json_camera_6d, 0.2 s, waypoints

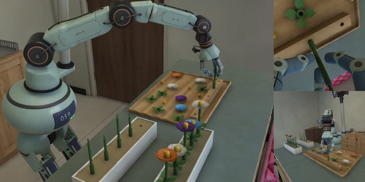R 368 -85 1388, 37 80 47, 92 -37 -9, 20, tips 0 -17 146, 16 9 147, -16 9 146. Base. Camera 699, -3 -88 -46
{"arm": {"position": [0.368, -0.085, 1.388], "rotation": [-0.098, -0.468, 0.878, 0.925, -0.369, -0.093], "gripper": 0.020, "thumb": [0.000, -0.017, 0.146], "index": [0.016, 0.009, 0.147], "middle": [-0.016, 0.009, 0.146]}, "base": [0.000, 0.000, 0.000]}

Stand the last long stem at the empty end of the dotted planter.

{"arm": {"position": [0.369, -0.075, 1.393], "rotation": [-0.098, -0.468, 0.878, 0.924, -0.369, -0.094], "gripper": 0.020, "thumb": [0.000, -0.018, 0.146], "index": [0.016, 0.009, 0.147], "middle": [-0.016, 0.009, 0.147]}, "base": [0.000, 0.000, -0.001]}
